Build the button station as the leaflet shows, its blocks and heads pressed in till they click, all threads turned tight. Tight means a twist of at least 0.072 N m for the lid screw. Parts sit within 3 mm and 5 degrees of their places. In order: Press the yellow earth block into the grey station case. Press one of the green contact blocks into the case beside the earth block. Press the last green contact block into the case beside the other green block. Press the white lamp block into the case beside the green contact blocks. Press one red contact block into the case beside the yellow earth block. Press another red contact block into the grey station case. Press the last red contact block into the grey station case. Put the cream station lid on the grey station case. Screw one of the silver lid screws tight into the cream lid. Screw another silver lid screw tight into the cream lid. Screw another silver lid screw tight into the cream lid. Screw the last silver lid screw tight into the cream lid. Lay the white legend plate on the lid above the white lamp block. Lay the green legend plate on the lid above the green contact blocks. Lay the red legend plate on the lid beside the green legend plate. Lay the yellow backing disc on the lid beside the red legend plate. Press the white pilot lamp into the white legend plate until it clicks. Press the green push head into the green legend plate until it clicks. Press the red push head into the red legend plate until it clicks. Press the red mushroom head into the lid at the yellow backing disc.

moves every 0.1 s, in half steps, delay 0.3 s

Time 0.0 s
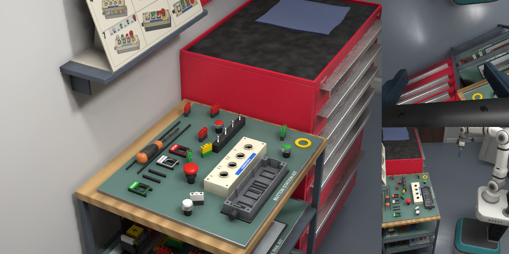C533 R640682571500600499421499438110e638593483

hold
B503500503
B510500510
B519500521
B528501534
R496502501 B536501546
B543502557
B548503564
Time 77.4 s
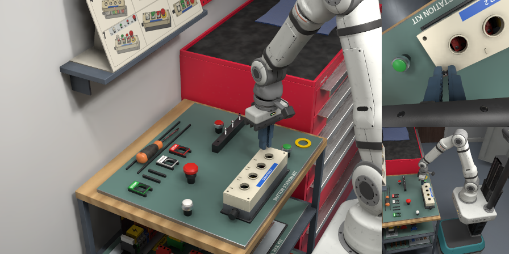C533 R543731580501600500409501459007e574600529

R500504502500614502500
R500504500500614502500
R500504500500614502500
R500504500500614502500
R500504500500614502500
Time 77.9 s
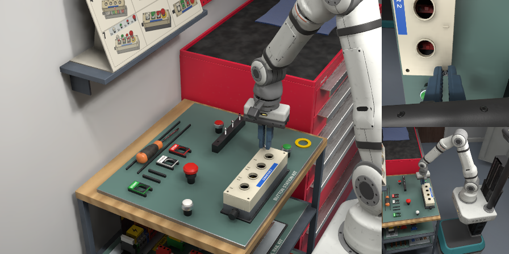C533 R543731580500600500418500557007e574600530

R500504500500614500500
R500504500500614500500
R500504500500614502500
R500504500500614502500
R500504500500606500500
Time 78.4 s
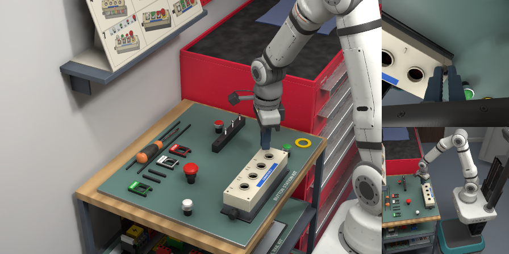C533 R543731580500600500508500600007e574600530

R500504500500568500500
hold
R500504500500506500500
hold
hold
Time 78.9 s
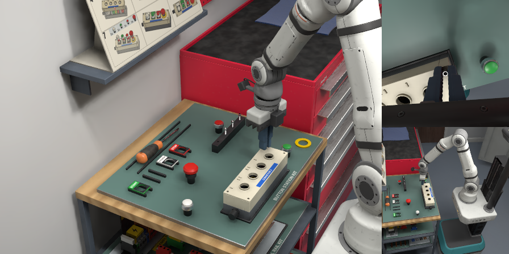C533 R543731580500600500571500570007e574600530

R500504500500500500510
R500504500500500500506
hold
hold
R500502500500492500500
R500502500500452500500
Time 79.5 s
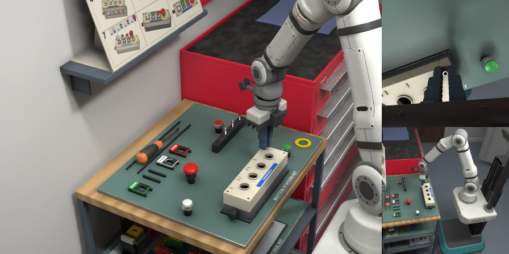C533 R543731580500600500572500570013e574600530

R500502500500412500500
R502500498500392498500
R502500498500386498500
R500500500500386498500
R500500500500386500500
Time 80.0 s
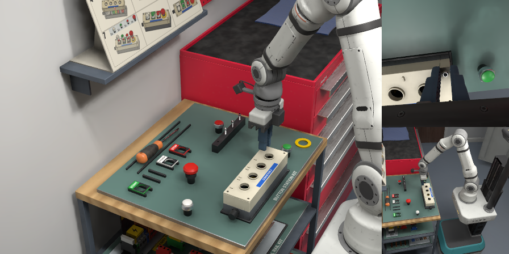C533 R543731580500600500536500593013e574600530

R500500500500386500500
R502500500500386498500
R500500500500388498500
R500500500500388500500
R500498500500386500500
